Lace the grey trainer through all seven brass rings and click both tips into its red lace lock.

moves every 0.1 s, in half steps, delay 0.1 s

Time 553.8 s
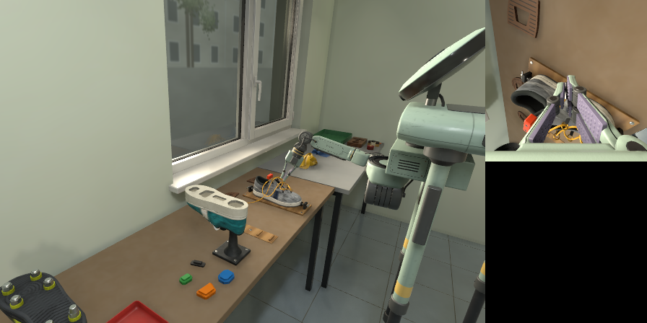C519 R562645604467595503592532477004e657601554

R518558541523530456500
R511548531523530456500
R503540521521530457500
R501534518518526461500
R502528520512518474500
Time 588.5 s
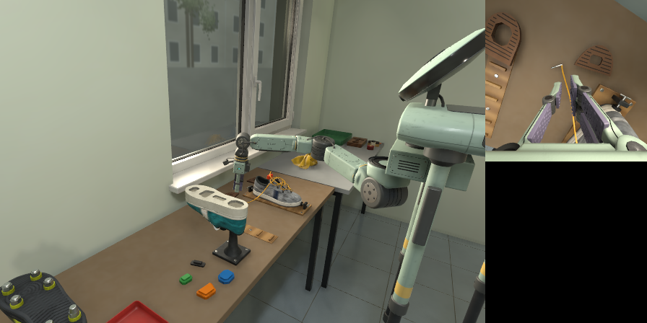C519 R497647568496600500502501600015e586587551

R489546497501482495500
R495532499
R500520500
R500512500
hold
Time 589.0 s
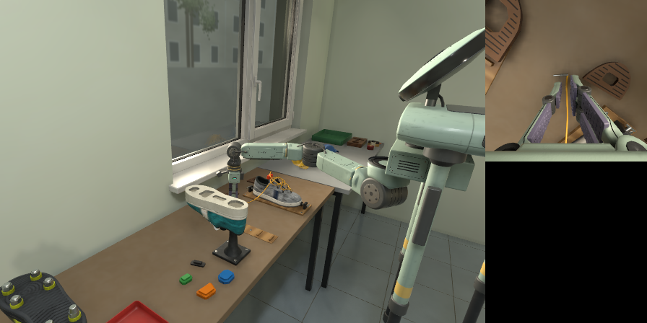C519 R495656567500600500490501600015e583591549

R500504500
hold
R500502500
hold
hold
R500514500
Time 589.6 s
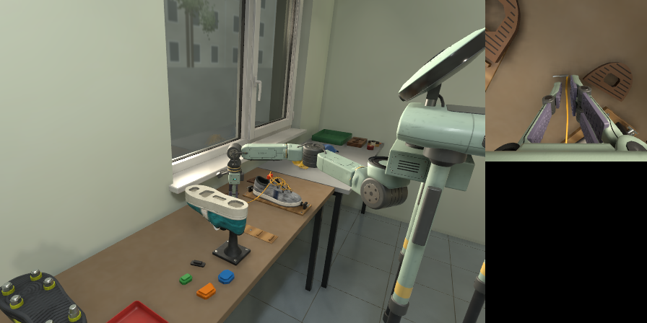C519 R494657567500600500491500600015e583591550

R498524501
R491524501
R484512500
R480504498
R477502497
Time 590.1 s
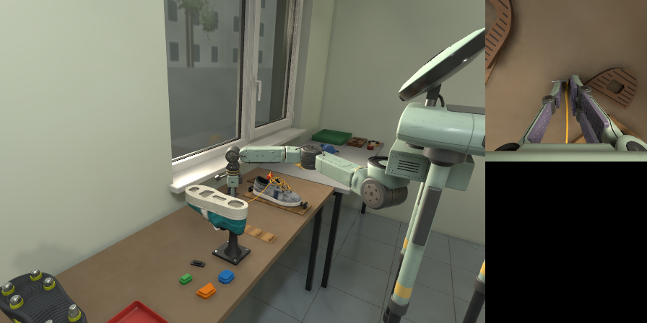C519 R492661567500600500491500600015e580594548

R477502497
R480500498501500502485
R487502498
R494502501
hold
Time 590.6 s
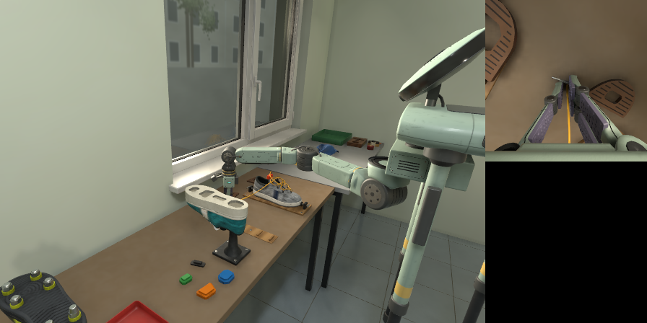C519 R488662567500600500491500600004e576594545

hold
hold
hold
hold
hold
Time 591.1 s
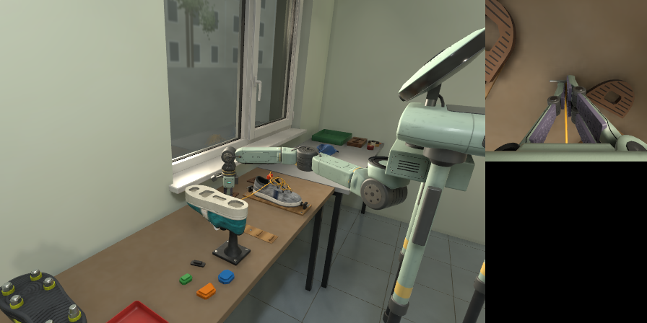C519 R488662567499600500491500600002e576594545

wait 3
R500500500500500500510
R500498500501500497507
hold
R502500499
R512500500
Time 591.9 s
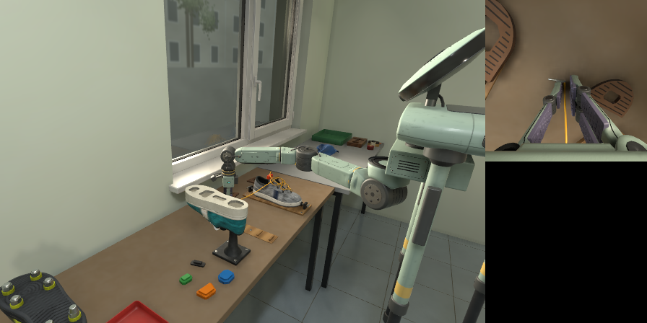C519 R488661567501600500491500600013e575594545

R524500502
R534500505
R540500504
R538500505
R530500503498500501487
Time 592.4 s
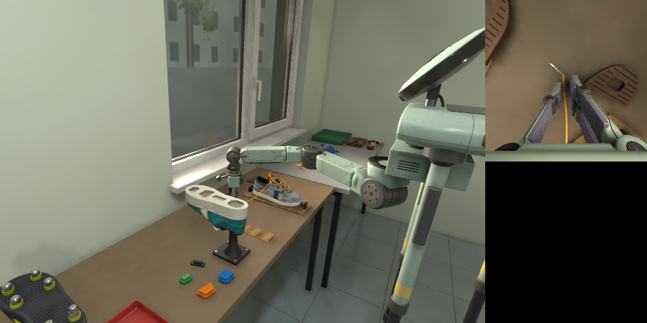C519 R496661568500600501490499600013e584593550

R517502501
hold
R500502500
hold
hold
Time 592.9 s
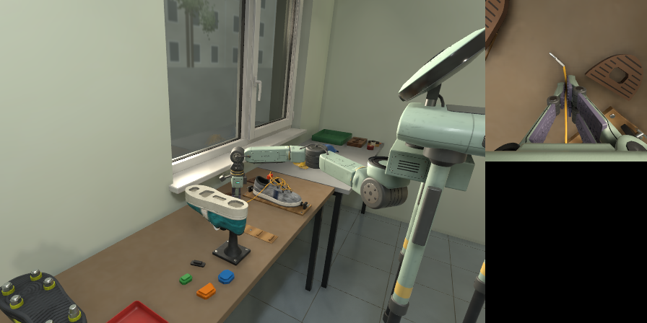C519 R498662568500600500490500600003e587593551

hold
hold
R510500501
R520498502502500499500
R531498505
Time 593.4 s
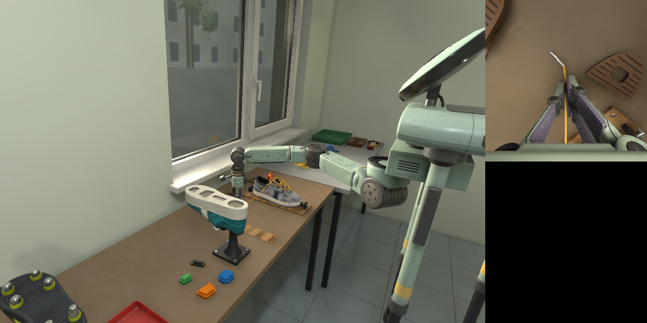C519 R500662568500600500490500600003e589593552

R533500504
R533502504
R527500502500500500516
R514500501
R505500501
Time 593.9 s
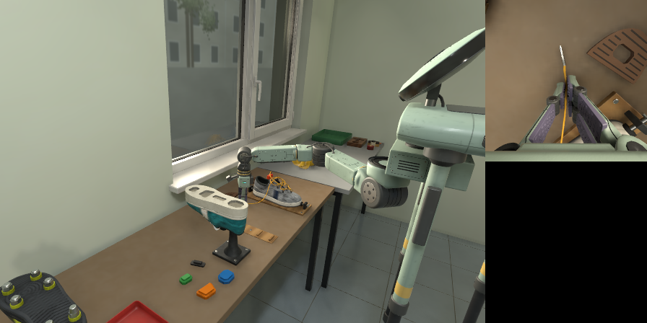C519 R507662569500600501490499600008e596592555

R500500500
hold
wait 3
R499498498
R495488499
R488478500
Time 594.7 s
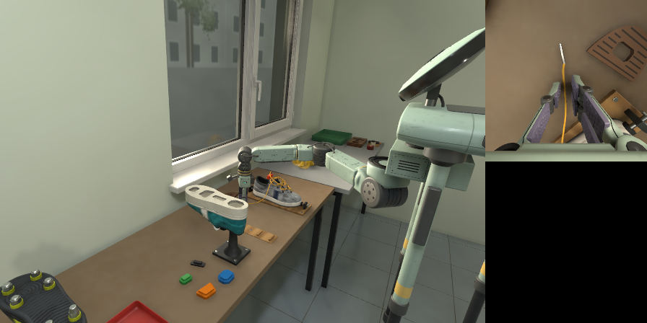C519 R507661569500600501490499600019e595591555

R478480499
R472492496
R475500497
R483500499
R491500501
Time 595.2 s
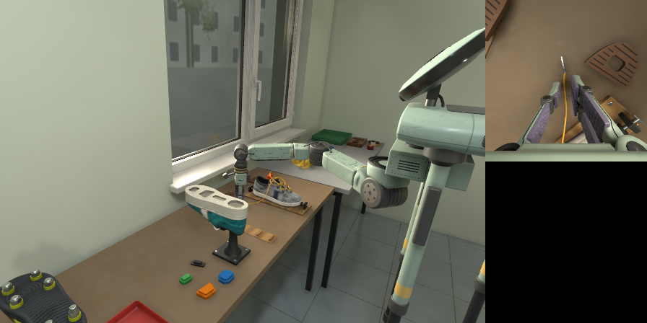C519 R501658568500600501490499600019e590591553

hold
R497500499
hold
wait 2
R497502499498494501500
R496504498498486501500
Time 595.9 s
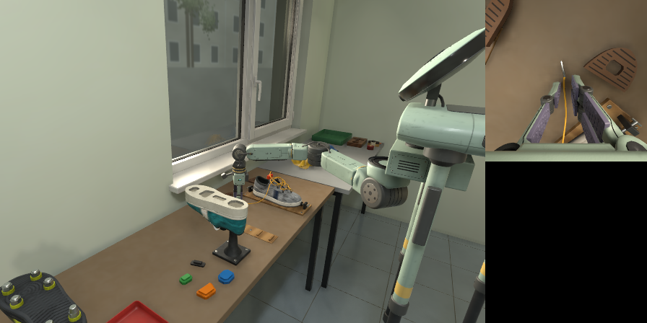C519 R500658568500600501490499600019e589591552

R493506497498474501500
R493508497500466500500
R495514496500474500500
R498518497500488500500
R499514498
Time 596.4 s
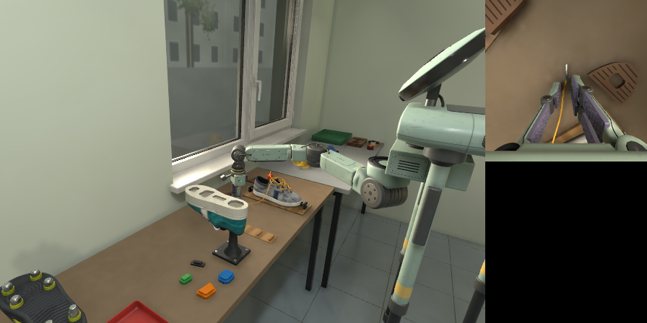C519 R499660567500600500470500595019e588593552

R500504500500498500481
R500504500
R500506500
hold
hold
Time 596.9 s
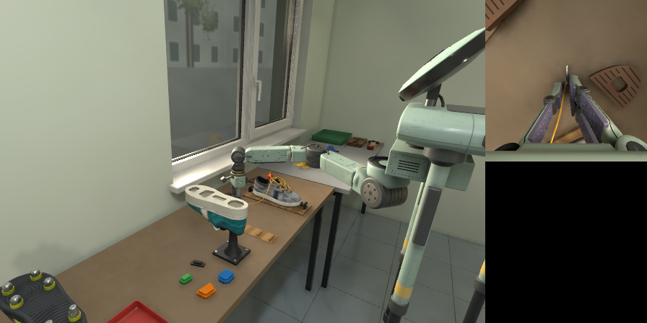C519 R499662568500600500468500595004e588593552

hold
hold
hold
R499490498
R500472500
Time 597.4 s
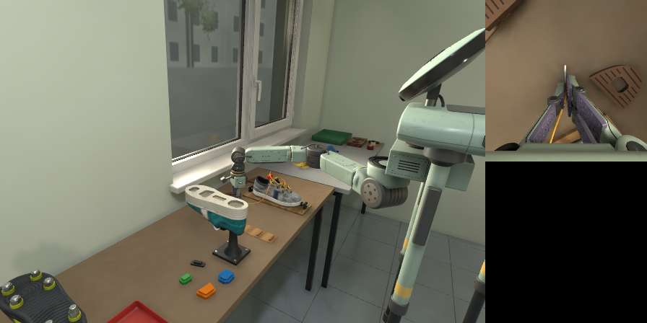C519 R499662567500600500468500595002e588593552

R505440501507494496500
R515418505517486490500
R527410507534474482500
R537412508546466475500
R543414509554462470500
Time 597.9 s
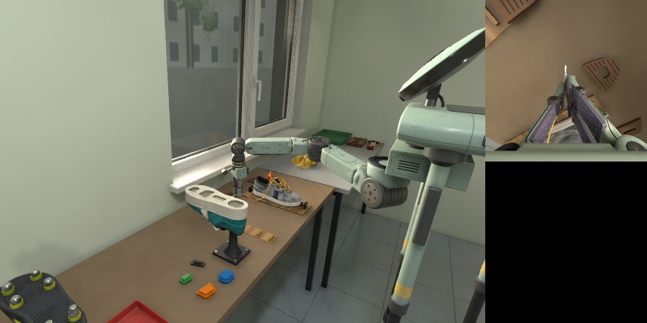C519 R503645568507598517456488589002e589578550

R543414509555460467500
R541414510555460467500
R541416510553460468500e514428477
R545428513554460470500e523450488
R548440513554460470500e530464496
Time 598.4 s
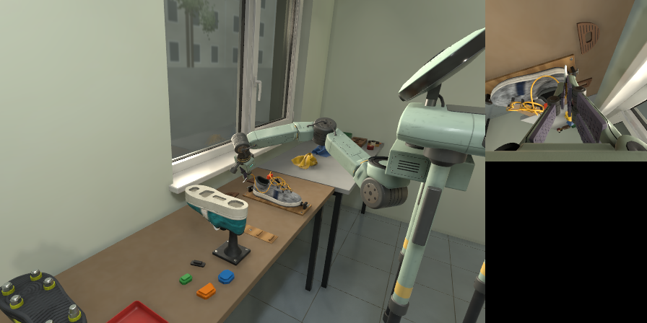C519 R514623571517575564423469556002e592559545

R551454516554460470500e537476503
R553464517554460470500e542484507
R555476518554462470500e546496514
R554484516552462471500e544488506
R555490518552462471500e548486506
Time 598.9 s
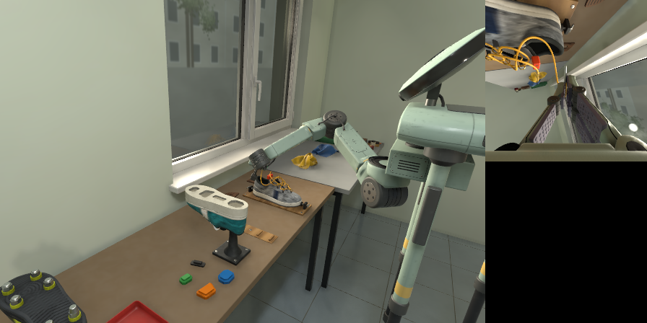C519 R527613574503533594403477511002e603555547

R553496517551464472500e548490506
R543512516539472479500e532502506
R532530518527480486500
R518534515513490494500
R508532509503498498500
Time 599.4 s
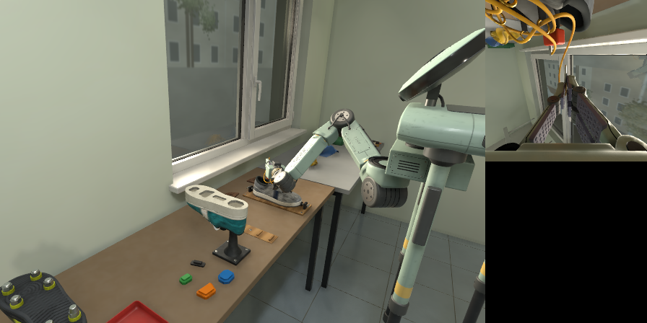C519 R538616579480501598402498480002e610555548

R503524505
R502516503
R502508503
R501504502
hold
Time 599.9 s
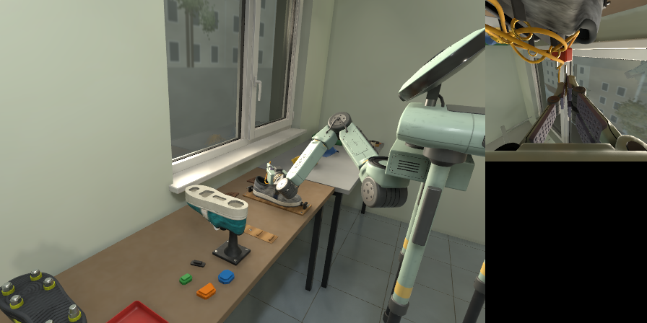C519 R539620580481500598402498481002e609558550

R500502500
hold
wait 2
R499502498
R501502497
R501504497
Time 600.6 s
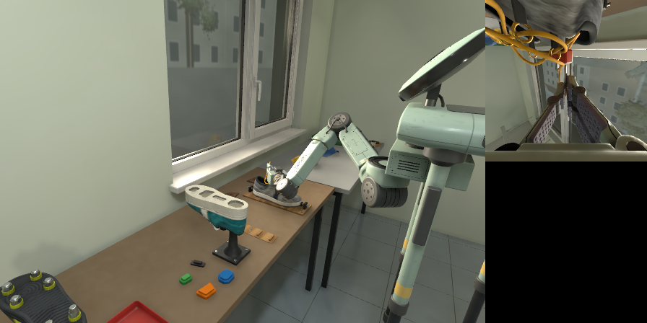C519 R539621580481500598402498481002e609558550

R499508498
R500512500
R500512500
R500508500
R500506500
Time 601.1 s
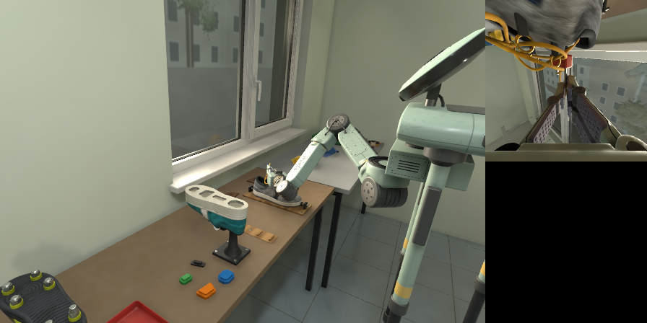C519 R539623580480500598402498480002e608560550

hold
hold
hold
hold
R503506501
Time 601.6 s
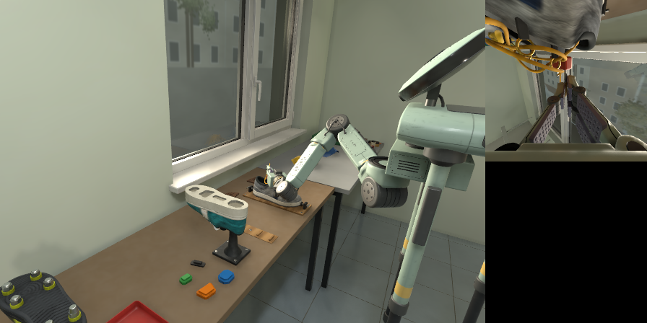C519 R539623580480500598402498480002e608560550

R503512501
R501516502
R501520502
R501524502
R502522499
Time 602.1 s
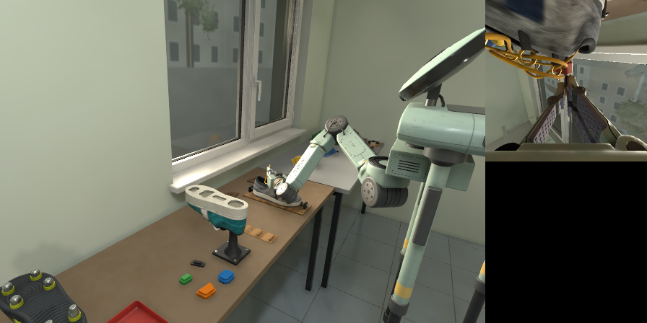C519 R539625580480498598402498480002e607562551

hold
hold
R503514501
R503508501
R503502501
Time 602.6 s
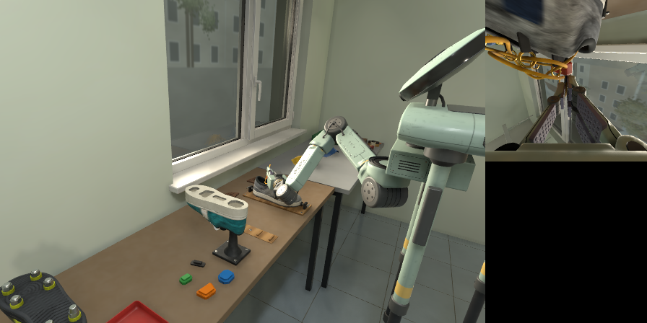C519 R539625580480498598402498480002e607562551

R502496499
hold
hold
hold
R501496502
R501494502
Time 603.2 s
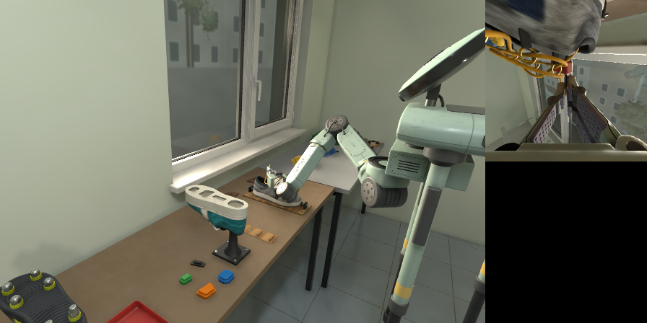C519 R539625580480501598402498480002e608561551

R500494500
hold
R500496500
hold
R500498500500500500512
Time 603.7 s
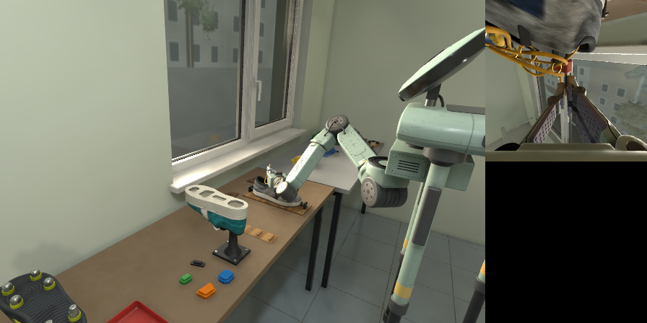C519 R539624580480501598402498480002e608560551

R500500500
R500504500
hold
R501504497
R503500489
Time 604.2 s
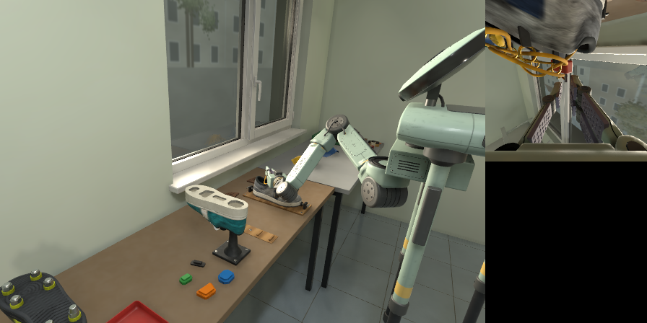C519 R539625580480501598402498481015e608561551

R503498475497500499500
R498494454485500498500
R492490440471500494500e513482494
R486486434459500490500e525476494
R484486435452500489500e536490502
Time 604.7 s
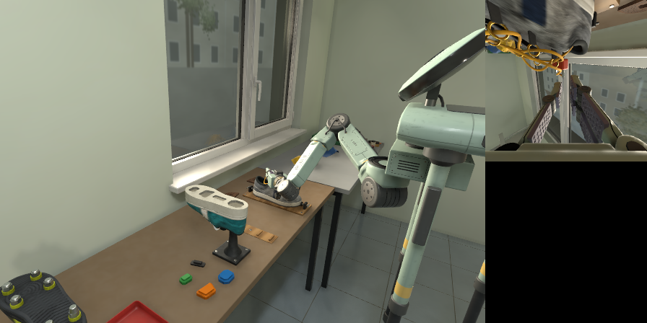C519 R539623570481515597402498481015e610557550

R485486444453500491500e541510510
R488488456460500491500e533516513
R490490471471500494500e520508506
R492492479481500495500
R497496488487500498500
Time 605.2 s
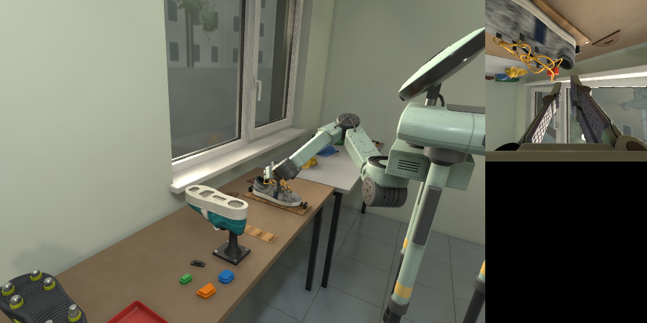C519 R535620558483548586402498481015e617559551

R498498492492500498500
R500500496
R498500497497500499500
hold
R500498500
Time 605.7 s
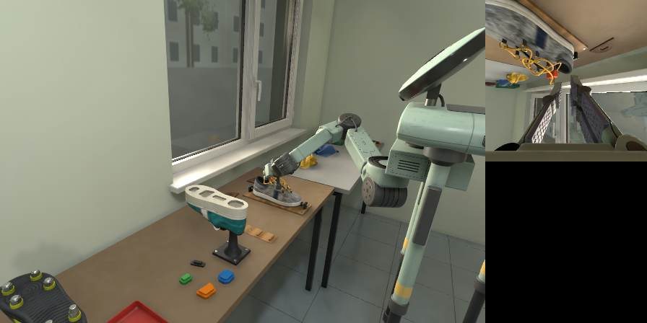C519 R535620556484553583402499482015e617559551

hold
hold
hold
R501492495495500499526
R503480486487500498500
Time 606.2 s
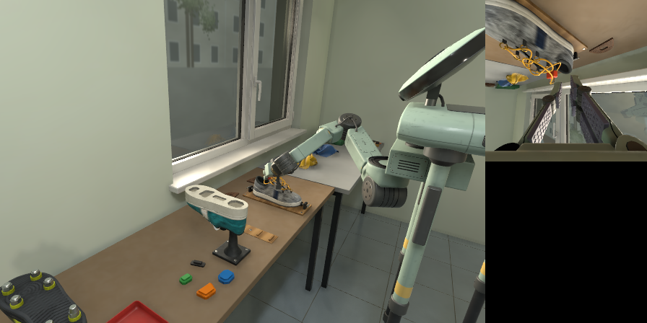C519 R535619556484554582402499482015e618558551

R508462474479500496500
R511448463471500494500
R511438456465500493500
R511440456465500493500
R508454467474500495500e510502501
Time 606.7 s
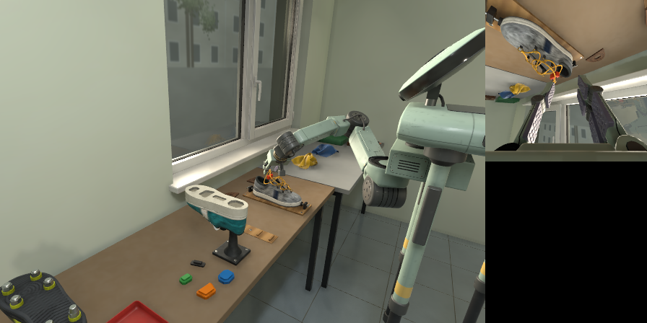C519 R537606546486574566402498482041e624555550

R505472481484500496500
R502488492
hold
hold
hold
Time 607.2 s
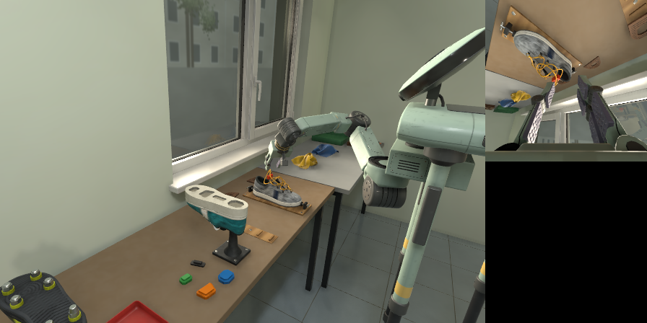C519 R538602544488579560402499482041e624556550

hold
hold
hold
hold
hold
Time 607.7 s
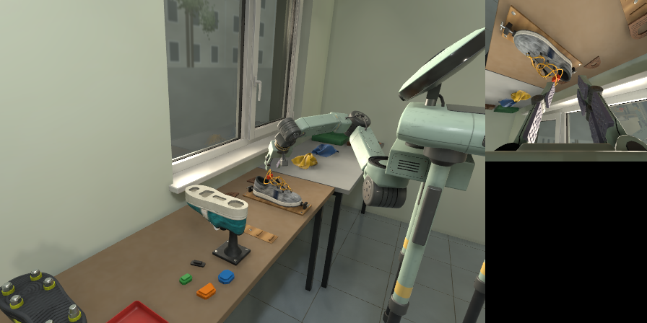C519 R538602544488579560402499482041e624556550

hold
hold
hold
hold
hold
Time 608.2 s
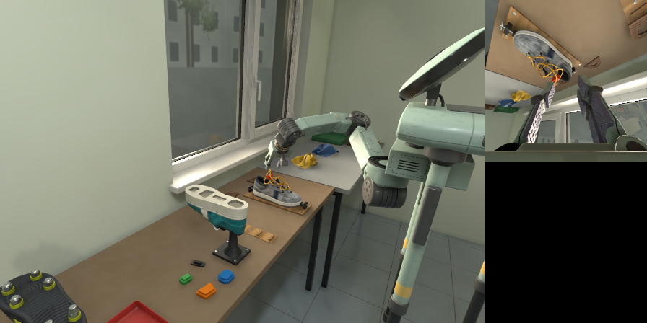C519 R538602544488579560402499482041e624556550

done
